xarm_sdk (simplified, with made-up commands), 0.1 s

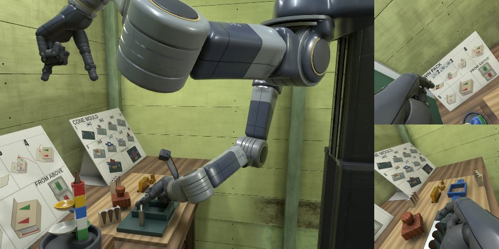R 456 51 72, 83 -2 -55, 0 -100 2, 41, tips 15 8 125, 15 84 125, 6 45 63, -10 43 56, -22 41 51. L 539 248 432, 0 0 -100, -100 0 0, 72, tips 15 12 123, 16 -105 124, 6 -44 74, -10 -40 66, -21 -39 60. Base. Camera 166 764 427, 21 -96 -18, -98 -22 -1
right.set_servo_cartesian([456.5, 51.3, 72.0, 177.6, -56.4, 1.8])
right.set_gripper_position(366)
right.move_thumb(15.4, 7.9, 124.6)
right.move_index(14.8, 83.7, 125.4)
right.move_middle(6.4, 44.8, 62.8)
right.move_ring(-9.7, 43.0, 55.7)
right.move_little(-22.0, 41.4, 50.7)
left.set_servo_cartesian([539.4, 248.3, 431.6, 179.9, 0.0, -90.0])
left.set_gripper_position(636)
left.move_thumb(15.2, 12.3, 123.0)
left.move_index(15.5, -105.5, 123.8)
left.move_middle(6.1, -43.6, 74.3)
left.move_ring(-10.2, -40.2, 66.0)
left.move_little(-21.2, -39.2, 59.8)
base.move(0.0, 0.0, 0.0)

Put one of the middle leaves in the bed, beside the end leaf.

right.set_servo_cartesian([456.6, 51.8, 87.3, 177.6, -56.5, 1.8])
right.set_gripper_position(423)
right.move_thumb(15.4, 2.9, 124.5)
right.move_index(14.8, 90.7, 125.3)
right.move_middle(6.4, 43.7, 69.8)
right.move_ring(-9.7, 42.0, 59.7)
right.move_little(-22.0, 40.4, 53.7)
left.set_servo_cartesian([539.2, 248.3, 431.7, 180.0, 0.0, -90.0])
left.set_gripper_position(635)
left.move_thumb(15.1, 12.0, 123.1)
left.move_index(15.7, -105.7, 124.2)
left.move_middle(6.6, -43.3, 75.0)
left.move_ring(-10.3, -40.4, 65.8)
left.move_little(-21.6, -39.2, 60.4)
base.move(-0.2, -0.1, 0.0)
